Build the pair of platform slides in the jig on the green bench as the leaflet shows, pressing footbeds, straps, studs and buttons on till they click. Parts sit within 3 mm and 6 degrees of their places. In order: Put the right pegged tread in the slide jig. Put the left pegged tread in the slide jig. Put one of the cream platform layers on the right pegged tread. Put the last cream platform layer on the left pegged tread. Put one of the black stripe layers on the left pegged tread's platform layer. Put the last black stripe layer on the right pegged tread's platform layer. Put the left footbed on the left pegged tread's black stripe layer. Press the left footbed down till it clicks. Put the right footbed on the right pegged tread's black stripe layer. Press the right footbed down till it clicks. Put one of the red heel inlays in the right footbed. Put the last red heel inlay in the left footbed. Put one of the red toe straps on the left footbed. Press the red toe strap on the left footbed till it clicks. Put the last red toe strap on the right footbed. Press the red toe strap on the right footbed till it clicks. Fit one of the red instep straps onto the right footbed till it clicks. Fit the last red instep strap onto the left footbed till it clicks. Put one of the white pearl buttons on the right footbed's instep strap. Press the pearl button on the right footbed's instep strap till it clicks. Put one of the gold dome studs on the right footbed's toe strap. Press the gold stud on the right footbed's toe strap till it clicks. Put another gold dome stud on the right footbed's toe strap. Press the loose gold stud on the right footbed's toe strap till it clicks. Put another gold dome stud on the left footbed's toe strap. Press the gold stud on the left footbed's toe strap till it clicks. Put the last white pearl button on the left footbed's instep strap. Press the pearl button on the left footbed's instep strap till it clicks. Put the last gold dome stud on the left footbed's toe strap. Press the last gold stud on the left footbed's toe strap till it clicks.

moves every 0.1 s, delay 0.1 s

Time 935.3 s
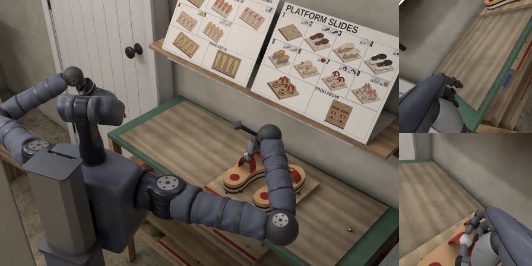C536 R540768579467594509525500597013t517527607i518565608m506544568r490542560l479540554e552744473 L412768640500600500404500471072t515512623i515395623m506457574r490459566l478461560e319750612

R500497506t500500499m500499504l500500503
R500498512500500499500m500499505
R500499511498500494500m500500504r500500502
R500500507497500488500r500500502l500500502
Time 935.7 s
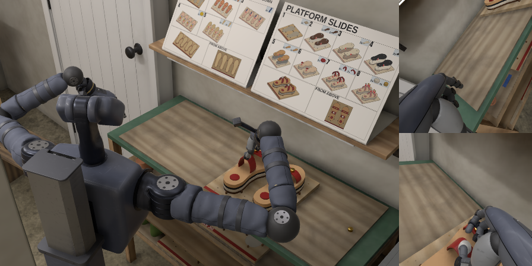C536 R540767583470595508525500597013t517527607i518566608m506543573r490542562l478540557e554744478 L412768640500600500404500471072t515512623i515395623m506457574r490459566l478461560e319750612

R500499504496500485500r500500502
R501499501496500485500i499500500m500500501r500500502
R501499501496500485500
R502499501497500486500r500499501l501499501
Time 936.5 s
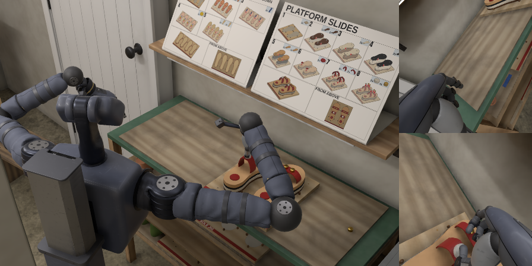C536 R542768583500600500525500597013t517527607i517566608m506544574r490541566l479539560e557744486 L412768640500600500404500471072t515512623i515395623m506457574r490459566l478461560e319750612

R500508500
R500511500
R500513500
R501514501 L501500501
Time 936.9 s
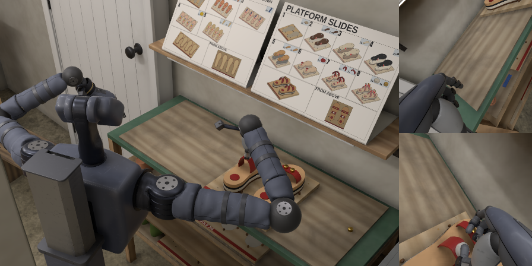C536 R542769583501600501525499597011t516529604i517566608m506544574r490540566l479539560e556744485 L412768640500600500404500471072t515512623i515395623m506457574r490459566l478461560e319749612

R501514502
hold
R502509502t502497505
R502504502
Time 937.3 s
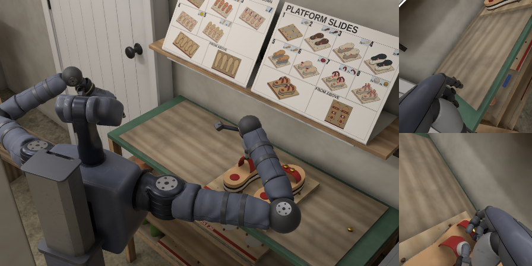C536 R542769583501600500525500597011t516529603i517566608m506544574r490540566l479539560e556744485 L412768640500600500404500471072t515512623i515395623m506457574r490459566l478461560e319750612

R501499502t502496505
R500495501t502496505
R500495500t502497504
Rt501499502
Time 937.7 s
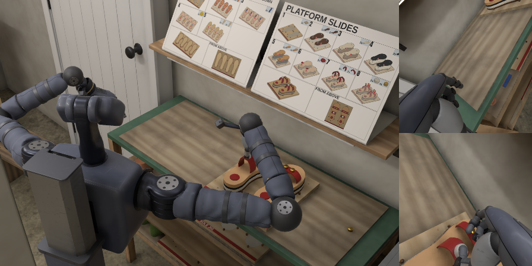C536 R542768583500600500525500597015t518525609i517566608m506544574r490540566l479539560e557744486 L412768640500600500404500471072t515512623i515395623m506457574r490459566l478461560e319750612

Rt499502498
hold
hold
hold
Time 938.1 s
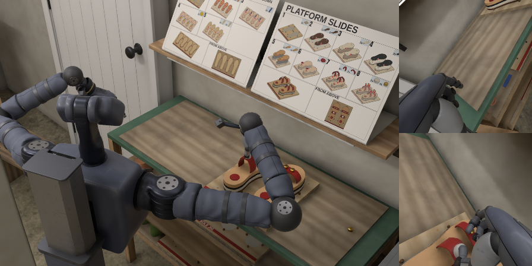C536 R542767583500600500525500597013t517527607i517566608m506544574r490540566l479539560e557744486 L412768640500600500404500471072t515512623i515395623m506457574r490459566l478461560e319749612

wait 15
R502493499
R506486496i500501499
R514487489
R524491481
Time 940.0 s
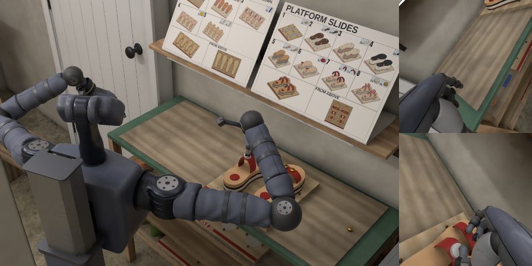C536 R544764582500600500525500597013t517527607i517567608m506544574r490540566l479539560e556743484 L412768640500600500404500471072t515512623i515395623m506457574r490459566l478461560e319749612

R536496471
R544500464499500501500e487503464
R549503461e487505467
R549505460e486506471 Le501497499
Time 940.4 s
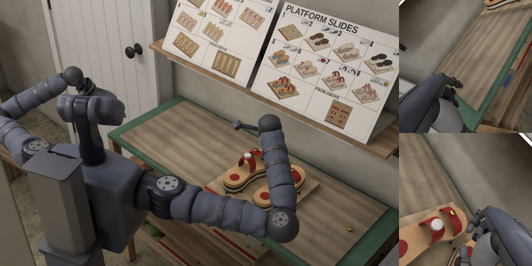C536 R560762569499600500525501597014t517527607i517567607m506544574r490540566l479539560e551745470 L412768640500600500404500471072t515512623i515395623m506457574r490459566l478461560e319750613

R549509460e486504473
R549513459e487503476
R549517458e487503481
R549518458e490504487
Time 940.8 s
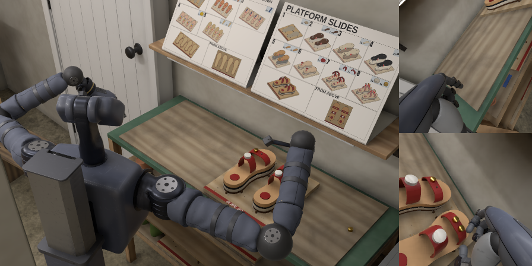C536 R581767551499600500525501597014t517527607i517567607m506544574r490540566l479539560e545746460 L412768640500600500404500471072t515512623i515395623m506457574r490459566l478461560e318749612

R549519457500501499500e493503490
R549520457e496501494
R548520458e499502500
R546520461
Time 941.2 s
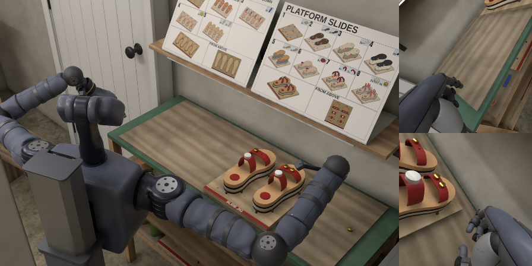C536 R603776532499600500526500597014t517527607i517567607m506544574r490540566l479539560e543747457 L412768640500600500404500471072t515512623i515395623m506457574r490459566l478461560e318749612

R538520468500500499500
R529521475
R518520484
R508517493
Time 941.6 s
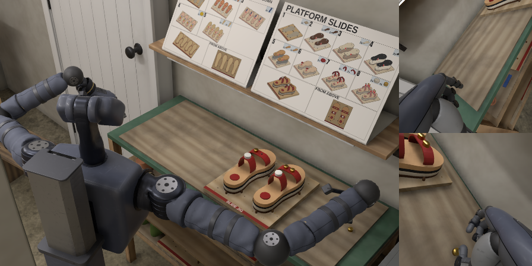C536 R618785519499600500526500597014t517527607i517567607m506544574r490540566l479539560e545747460 L412768640500600500404500471072t515512623i515395623m506457574r490459566l478461560e318749612

R502510498
hold
hold
hold
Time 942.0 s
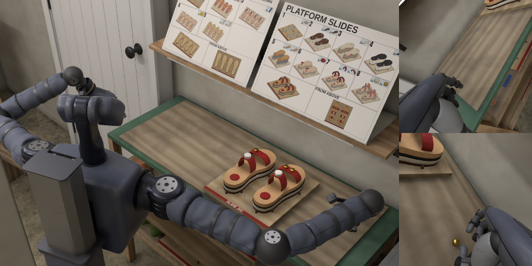C536 R619788518500600500526500597014t517527607i517567607m506544574r490540566l479539560e545747460 L412768640500600500404500471072t515512623i515395623m506457574r490459566l478461560e318749612

R500500500
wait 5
R500507501
R500513501
R500515501
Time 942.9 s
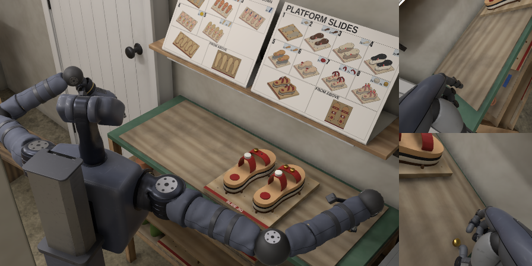C536 R619790518500600500526500597014t517527607i517567607m506544574r490540566l479539560e545747460 L412768640500600500404500471072t515512623i515395623m506457574r490459566l478461560e318749612

R500515501
R500513501
R500510500t500504499i500496500
R499506499t500505500
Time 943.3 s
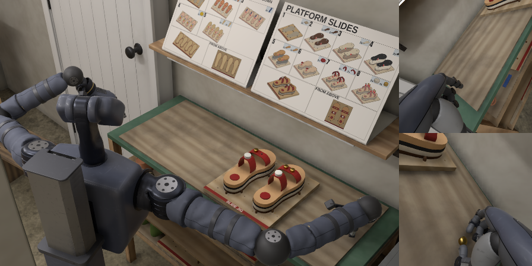C536 R619796519500600500526500597014t517527607i517567607m506544574r490540566l479539560e545748460 L412768640500600500404500471072t515512623i515395623m506457574r490459566l478461560e318749612

R499503500i500496501
R500501500i500495500
Rt500501500i501495500
Rt500501500i501495500
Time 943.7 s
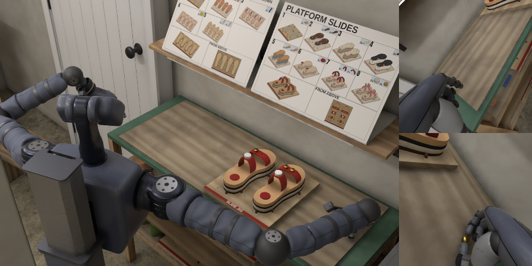C536 R619798518500600500526500597006t517532607i518562608m506544574r490540566l479539560e545748460 L412768640500600500404500471072t515512623i515395623m506457574r490459566l478461560e318749612

Rt500502499i501495500
Rt500499499i500499499
Rt500501498i500498498m500500499r500500499l500500499
Rt501503498i500498498m500500497r500500497l501500497
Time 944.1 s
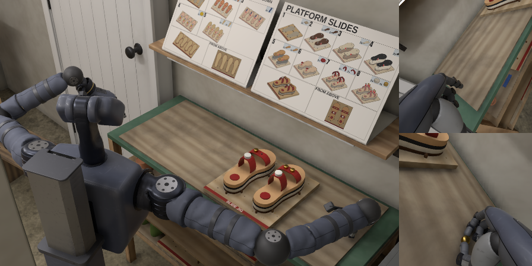C536 R619797518500600500526500597005t517532606i519559608m506544574r490540566l479539560e545748460 L412768640500600500404500471072t515512623i515395623m506457574r490459566l478461560e318749612

Ri501497499
Rm500500497r500500497
Rt500503499i500496499m500500497r500500497l500500497
R499497501m500500497
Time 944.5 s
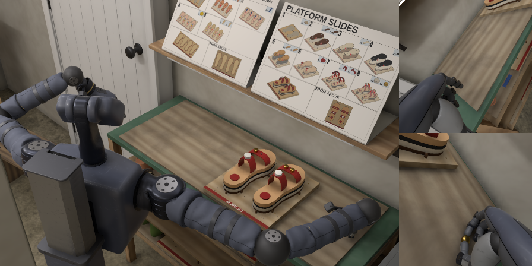C536 R619797518500600500526500597003t518533606i519559608m506544571r490540563l479539557e545748460 L412768640500600500404500471072t515512623i515395623m506457574r490459566l478461560e318749612

R498489502m500500497r500500497
R493481507500501500500m500500497r500501497l501501498
R485477516500502500500
R477476526500503500500i501496498m500500497
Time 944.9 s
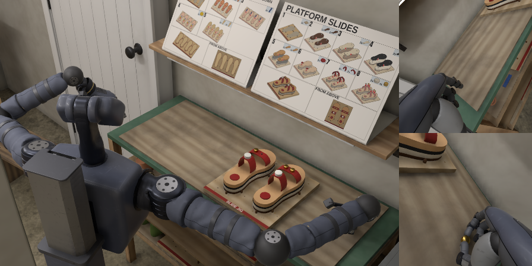C536 R617792521500600500527500596003t518533606i518559608m506544567r490540559l479539554e544747459 L412768640500600500404500471072t515512623i515395623m506457574r490459566l478461560e318749612

R469475535500504500500m500501498r500501499l500501499e495500494
R463475541501504500500e498501497
R461474543501504500500
R461474544500505501500r500501499l500501499
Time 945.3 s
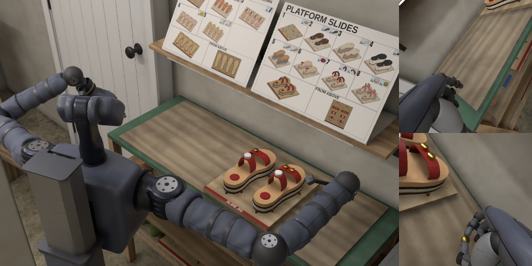C536 R603781536500600500532499595004t518533606i519559608m506545565r490541558l479541553e543747457 L412768640500600500404500471072t515512623i515395623m506457574r490459566l478461560e318749612

R460476545500505501500
R460478544501505500500
R460480543501505500500
R461483542501504501500
